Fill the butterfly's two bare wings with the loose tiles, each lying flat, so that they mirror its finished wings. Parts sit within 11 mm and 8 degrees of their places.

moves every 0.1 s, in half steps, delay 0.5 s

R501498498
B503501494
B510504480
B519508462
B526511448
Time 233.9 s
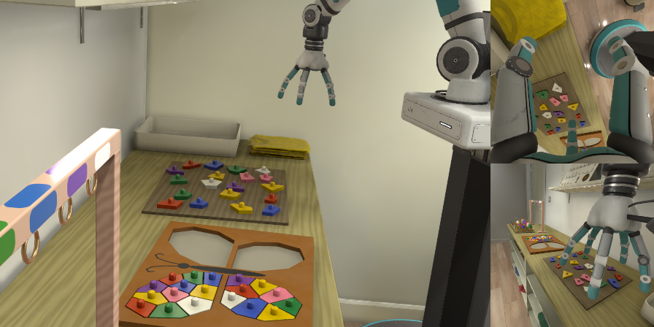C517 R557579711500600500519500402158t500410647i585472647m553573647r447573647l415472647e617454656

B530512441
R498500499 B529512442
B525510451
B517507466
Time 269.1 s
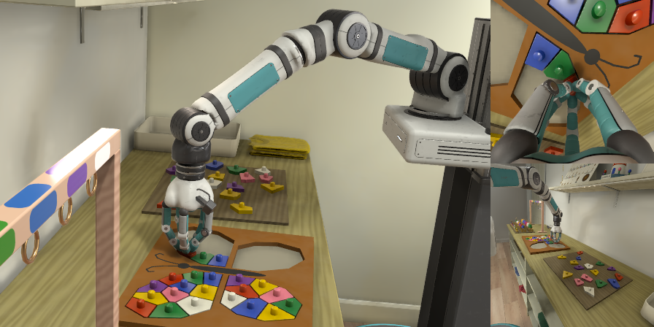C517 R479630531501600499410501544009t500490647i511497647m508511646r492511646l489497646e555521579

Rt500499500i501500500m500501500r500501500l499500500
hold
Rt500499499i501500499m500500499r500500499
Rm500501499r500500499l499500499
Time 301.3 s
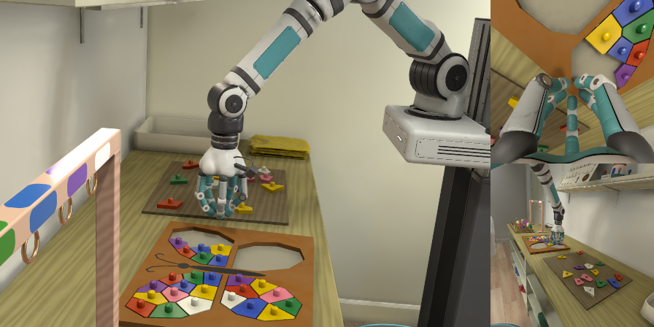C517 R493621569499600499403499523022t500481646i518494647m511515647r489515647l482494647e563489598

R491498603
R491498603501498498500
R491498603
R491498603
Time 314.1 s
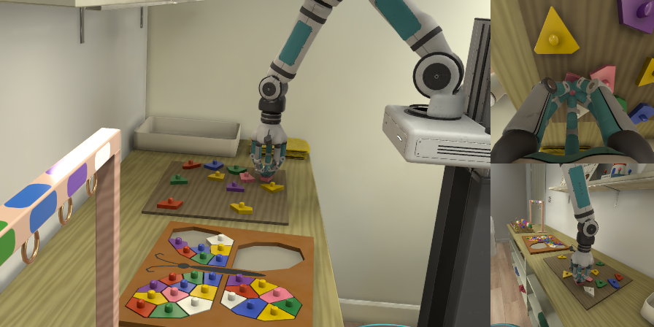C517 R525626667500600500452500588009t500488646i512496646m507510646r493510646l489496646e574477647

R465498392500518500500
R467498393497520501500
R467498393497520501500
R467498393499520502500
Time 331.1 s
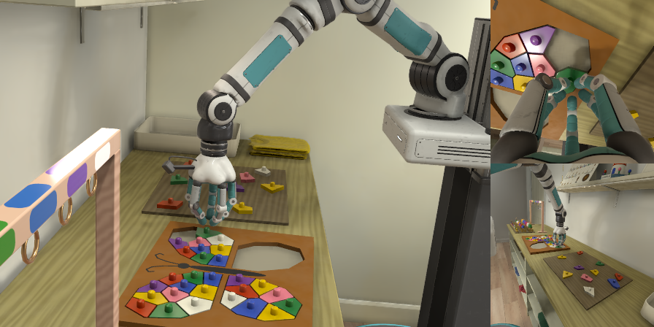C517 R491622566499600498564502577023t500481646i518494646m511515647r489515646l482494647e561493595

R544504592
R533510570501502498500
R521518544
R510518522
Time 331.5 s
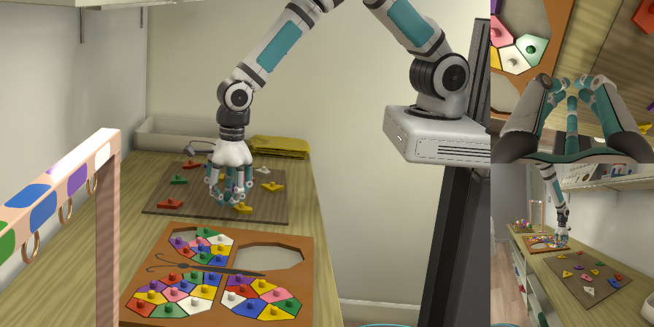C517 R501621588499600498564502577023t500481646i518494646m511515647r489515646l482494647e566483606

hold
R502500504502500501500
hold
hold
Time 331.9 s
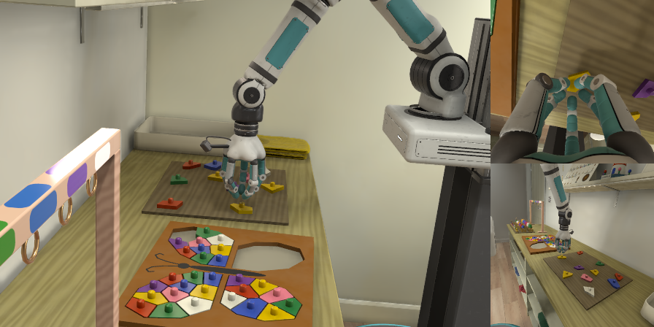C517 R507624600500600499565501576023t500481646i518494646m511515647r489515646l482494647e567480613

R502516501t500503500i497501500m498497500r502498500l503501500
R502530501503500499500t500505500i495501500m497496500r503496500l504502500
R502528501m497495500l505502500
R500512500t500505500i495502500m496495500r503496500l505502500
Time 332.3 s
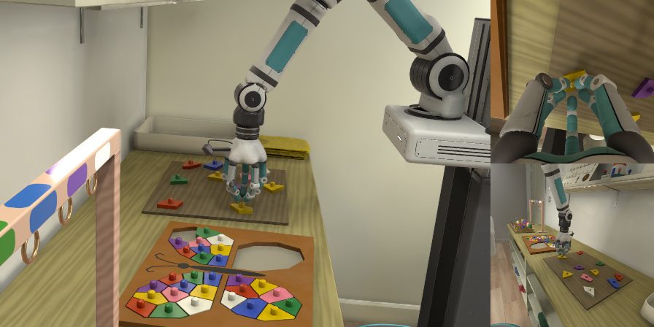C517 R507625601500600499565501576023t500481646i518494646m511515647r489515646l482494647e567480613

R502504501t500505500i495502500m496495499r503496500l505502500
Rt500503500i495502500m499499499r503496500l505502500
Rt500503498i496501497m497495497r503497497l505501497
Rt500507495i489503493m492489492r507491493l511503493
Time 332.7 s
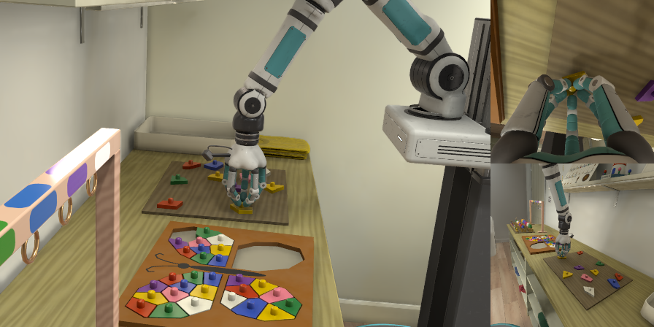C517 R507630601500600501565499576015t500485646i515495647m509512647r491513647l485495647e564483612

Rt500512492i483505488m488483488r510486488l517505488
R503496502t500512492i482506488m488483487r510485488l518505488
R503478502500494500500t500512493r510486489
R499456497499486502500l517506489
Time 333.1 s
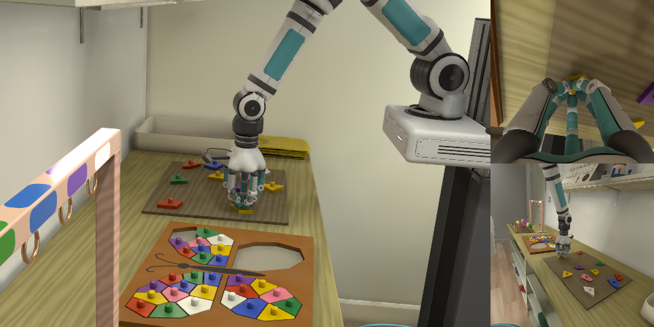C517 R507630601500600501565499576011t500487647i513496648m508511647r492511648l487496648e564484612

R486444476499480502500
R471444451500478500500
R459462430501476498500
R453482422498476499500
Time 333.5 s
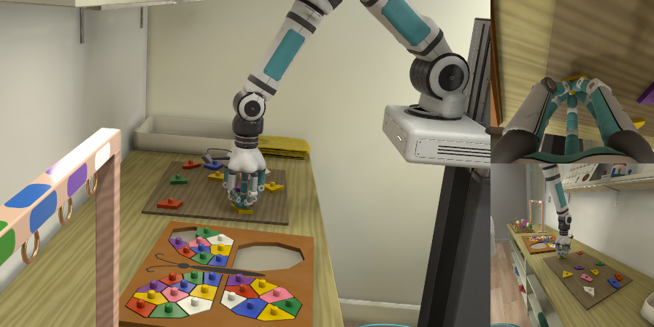C517 R507629601500600501563499577008t500488646i512496646m507510647r493510646l488496646e565483612

R452494419498476499500
R450496418500478500500
R451498416499478502500
R453498417499476502500
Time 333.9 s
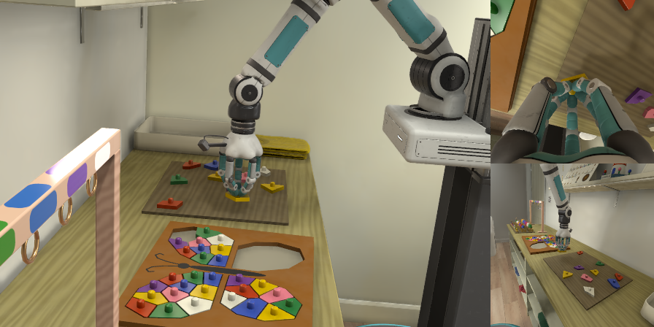C517 R502619592500600501550499587008t500488646i512496646m507510647r493510646l488496646e568480609

R453500417499476502500
R452502419499478502500
R454514423498478499500
R461526431498478499500
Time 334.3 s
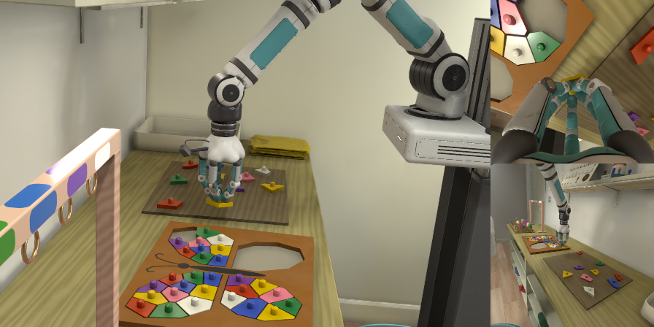C517 R490618574500600501534499594008t500488646i512496646m507510647r493510646l488496646e563489600

R476534458499480502500
R491532483499482502500
R499518497
hold
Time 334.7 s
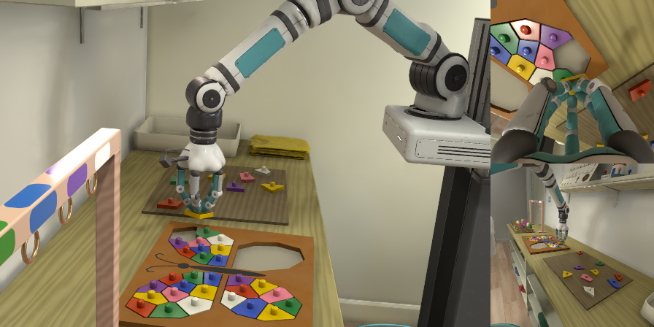C517 R479621554501600501515499599008t500488646i512496646m507510647r493510646l488496646e557501591

R502498501499500502500
hold
hold
hold
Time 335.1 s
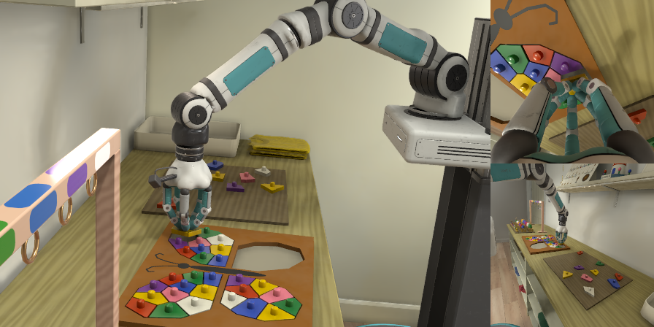C517 R476627550500600501505499600008t500488646i512496646m507510647r493510646l488496646e554510588

R501500503500496500500
R500504504498494499500
R501508505
R502508504
R502508501m489484488r510487490
